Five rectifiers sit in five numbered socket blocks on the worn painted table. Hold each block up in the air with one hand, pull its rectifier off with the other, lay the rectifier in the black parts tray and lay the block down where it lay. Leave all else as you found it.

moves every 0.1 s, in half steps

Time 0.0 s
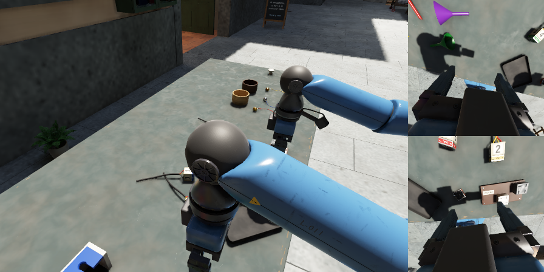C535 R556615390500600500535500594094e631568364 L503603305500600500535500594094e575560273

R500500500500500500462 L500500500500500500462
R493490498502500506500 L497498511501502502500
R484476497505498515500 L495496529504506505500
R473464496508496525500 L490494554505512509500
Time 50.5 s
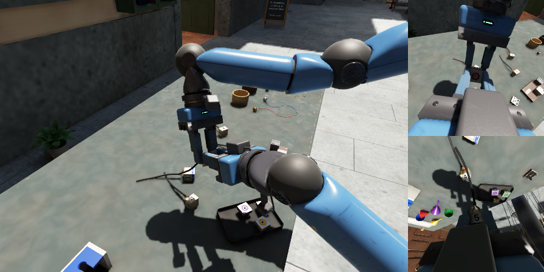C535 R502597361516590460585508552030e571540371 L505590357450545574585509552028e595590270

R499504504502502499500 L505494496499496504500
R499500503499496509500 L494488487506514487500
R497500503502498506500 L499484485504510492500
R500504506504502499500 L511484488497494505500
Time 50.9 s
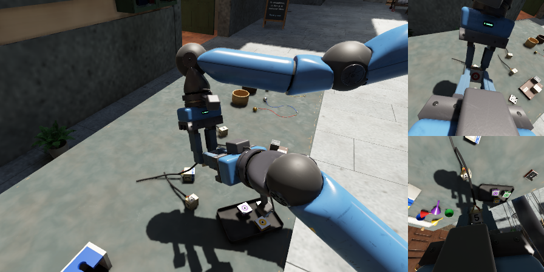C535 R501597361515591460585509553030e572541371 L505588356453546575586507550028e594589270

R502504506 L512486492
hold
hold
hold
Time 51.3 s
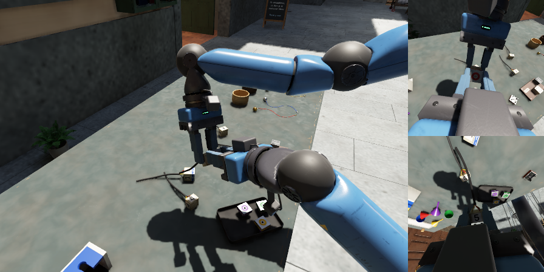C535 R502597362515591461585509552030e572541371 L507587355451546574585508552028e596590269

L508498491497500499500
L519498479492500494500
L531518471482500489500
L538542469475502483500
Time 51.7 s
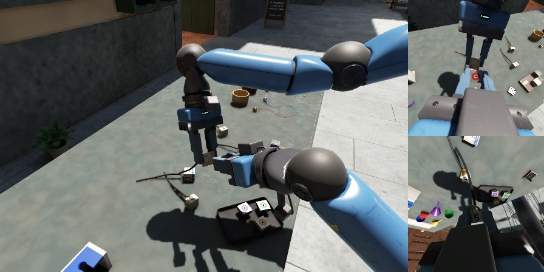C535 R502597362515591461585509552030e572541371 L511590350454555569586508551028e597590268

L540556468472502480500
R501500504502500499500 L537562471470502478500
R506508517508498504500 L534568474470502478500
R512516536513496508500 L531568477470502478500
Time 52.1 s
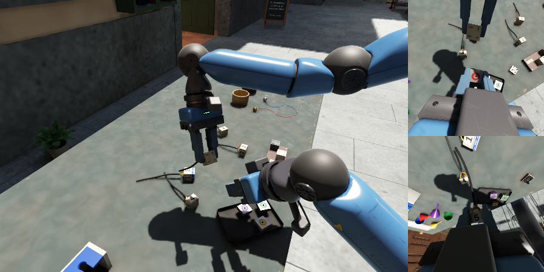C535 R502598364513593464584509553030e573543371 L519604344465576555588505548028e599591268

R522524556521494514500 L527570479470502480500
R527526569526492517500 L522570482470502480500
R530530574529492518500 L518570486470502480500
R528532573531492517500 L513568489472502480500
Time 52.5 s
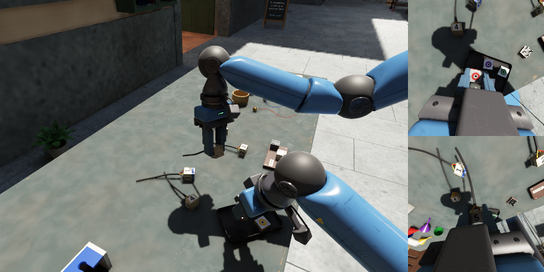C535 R508604380502599484580508560030e583558372 L524620340479591537589502546028e596590270

R527540571531492517500 L510560491478502484500
R522544568531492517500 L504546494484500488500
R519552559531492519500 L503534497492500494500
R516558549530492520500 L502522499499500498510
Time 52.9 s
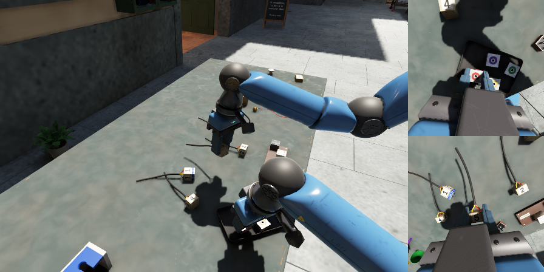C535 R513615394488599507575504566030e595570371 L525630339486595527589500545028e593589273

R512564538529492518500 L501512497500500500508
R506566525526494517500
R500560513521494512500
R499548504513496508500
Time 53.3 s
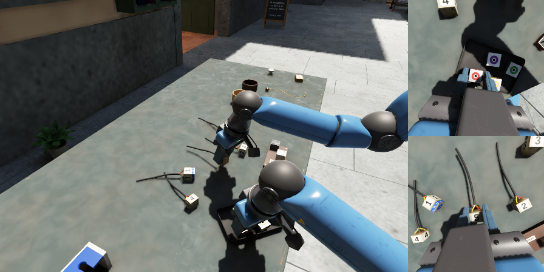C535 R514629399477595523571500570030e605578368 L525631339486595527589500545036e594589273

R498534501
R499524498501500502516
R499512498
hold
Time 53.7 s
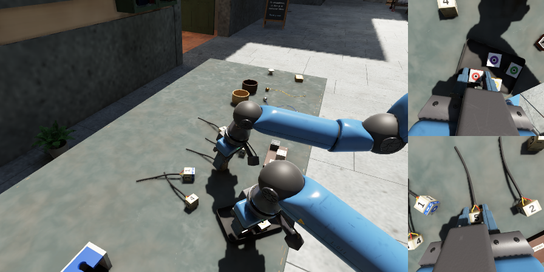C535 R514633399476594525571500570035e606579367 L525631339486595527589500545036e594589273

R500500500
hold
hold
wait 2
R503480497 L502480499
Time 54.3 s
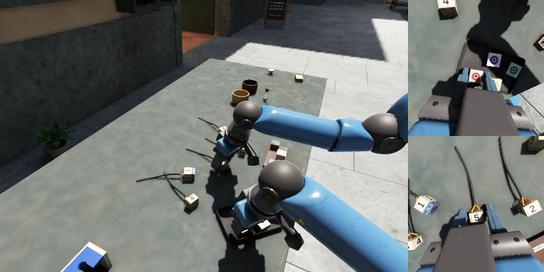C535 R514633399476594524571500570046e606579367 L525631339486595527589500545036e594589273

R505460496500498500510 L501462497501500502520
R503450495500492500500 L501450497506498504500
R499450492501484502500 L499448498509494510500
R490450489501474502500 L497444505514488517500
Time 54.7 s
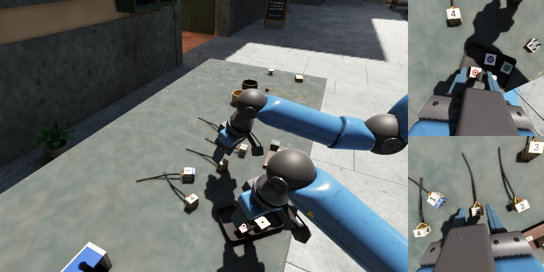C535 R514623398474594523567500575051e607580367 L525621339482593531588502547051e595589272

R480454483501466502500 L496442514520486523500
R466464479501464504500 L494442521523486524500
R457476476501464504500 L494444527523486524500
R450486474501464504500 L492446532521486525500
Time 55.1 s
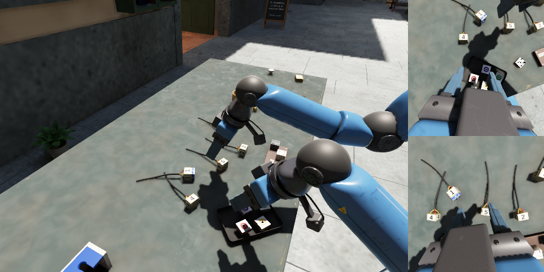C535 R508615393466593516544501590056e604578367 L524608343462582542581508558056e600591269

R448494475501464504500 L492450534520486523500
R448500475501464504500 L493458532519488519500
R448502477501464504500 L495468525514490517500
R451506478501466504500 L496482514508494510500
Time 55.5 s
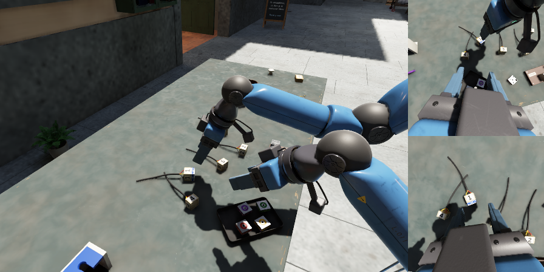C535 R496615388461592507518501598056e596572368 L522599350446570547574512566056e603591269

R457510483501470502500 L499494504
R468514492501480502500
R480514498501490502500
R492510501
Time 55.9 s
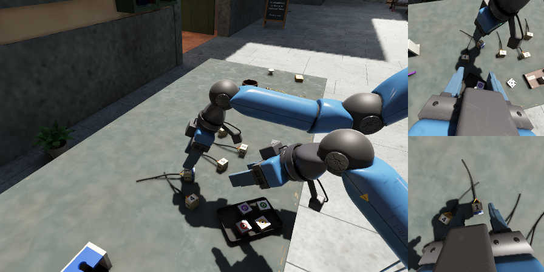C535 R488618386460591501502500600056e590567369 L522598350445568548573512567056e603591269

hold
hold
hold
R496516499
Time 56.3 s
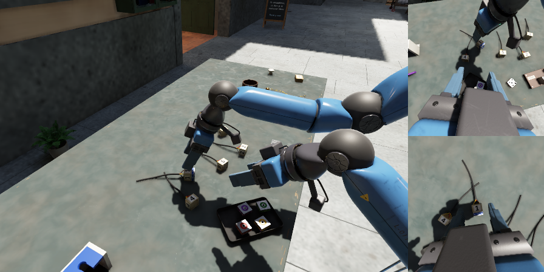C535 R488619386459591501502500600056e590567369 L522598350445568548573512567056e603591269

R492534501
R492540501
R492540501
R494536500
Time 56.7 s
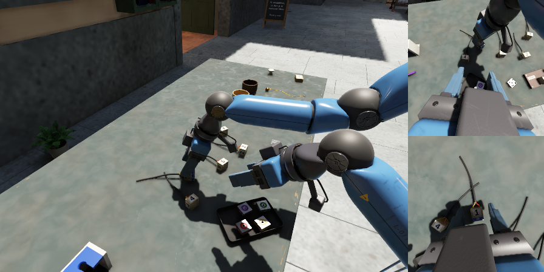C535 R486627386459591501502500600056e588564370 L522598350445568548573512567056e603591269

R494530500500500500460
R496522499
R498514501
R500508500
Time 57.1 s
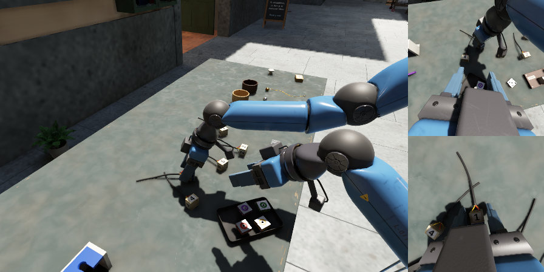C535 R485633386459591501502500600039e585561370 L522598350445568548573512567056e603591269

hold
hold
hold
hold
R500480500
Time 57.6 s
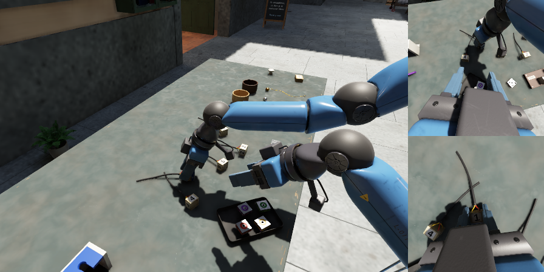C535 R485632386460591501502500600030e585561370 L522598350445568548573512567056e603591269

R500460500499502498500
R504456499495508491500
R507458496491514484500
R510454492489518478500
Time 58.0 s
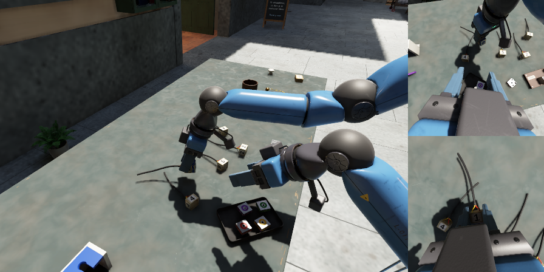C535 R486623385467594499510504599030e584560370 L522598350445568548573512567056e603591269

R513450489487520473500
R518452484487522473500
R523452480487522473500 L500498500503500501500
R528454476487520473500 L496490508506498504500
